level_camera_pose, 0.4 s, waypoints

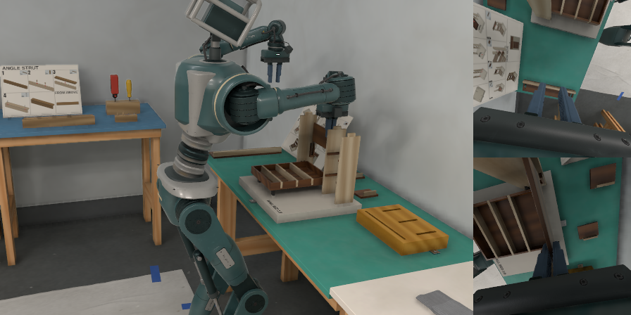R 370 512 1815, 0 100 0, 94 0 34, 5. L 167 354 2066, 0 100 0, -94 0 -34, 24. Base. Camera 744, 1 32 95, 100 -3 0
R592628704500600500594500534005 L542588767500600500406500466024 B500500500

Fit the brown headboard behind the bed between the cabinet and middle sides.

R592629704500600499594500534000 L541589767499600499406499466024
